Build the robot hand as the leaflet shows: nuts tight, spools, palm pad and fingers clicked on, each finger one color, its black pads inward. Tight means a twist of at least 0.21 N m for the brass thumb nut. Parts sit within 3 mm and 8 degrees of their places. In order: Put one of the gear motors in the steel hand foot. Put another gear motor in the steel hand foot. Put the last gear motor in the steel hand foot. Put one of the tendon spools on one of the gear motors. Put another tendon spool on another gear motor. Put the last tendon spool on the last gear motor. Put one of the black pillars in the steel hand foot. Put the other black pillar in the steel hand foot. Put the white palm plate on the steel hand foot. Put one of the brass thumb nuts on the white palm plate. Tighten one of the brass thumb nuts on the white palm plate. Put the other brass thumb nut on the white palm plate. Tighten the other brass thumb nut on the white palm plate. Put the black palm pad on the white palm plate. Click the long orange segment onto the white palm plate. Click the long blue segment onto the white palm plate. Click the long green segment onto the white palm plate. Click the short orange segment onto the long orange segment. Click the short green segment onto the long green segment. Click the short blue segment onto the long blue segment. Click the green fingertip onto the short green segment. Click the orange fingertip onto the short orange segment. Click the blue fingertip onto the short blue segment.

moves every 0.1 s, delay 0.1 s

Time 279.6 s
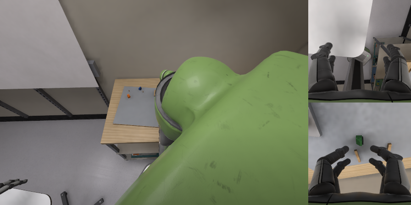C555 R523679395507597524404500528050t519467647i518534647m482533646r482467646e517635305 L354647232500600500504500600126t518574647i518426647m482426647r482574647e423611209 E444555

hold
R500502499500499500500t500504500i500497500m500497500r500503500
R500513499t500509500i500492500m500492500r500508500
R500523499501498500500t500513499i500488500m500488500r500512500
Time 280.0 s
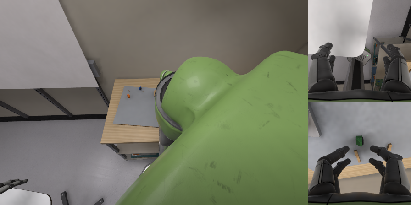C555 R523681395507597524404500527043t519471647i518531647m482530646r482470646e517636305 L354647232500600500504500600126t518574647i518426647m482426647r482574647e423611210 E444555

R501522498t500513500i500488500m500488500r500512500
R501516498t500512500i500488500m500488500r500512500
R501509499t500505500i500489500m500490500r500510500
R500503499i500498500m500495500r500505500
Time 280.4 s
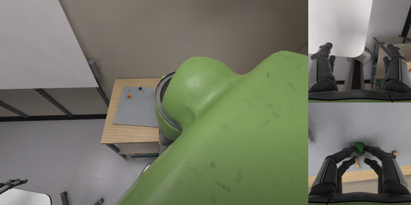C555 R523688395506597525403500526018t519484647i518519647m482516647r482484647e517637303 L354647232500600500504500600126t518574647i518426647m482426647r482574647e423611210 E444555

Rt500503499i500497499m500499500r500501500
R501502499t500510496i500488495m500492496r500508496
Rt500516494i500479491m500483492r500517492
Rt500519491i500474488m500479489r500521489
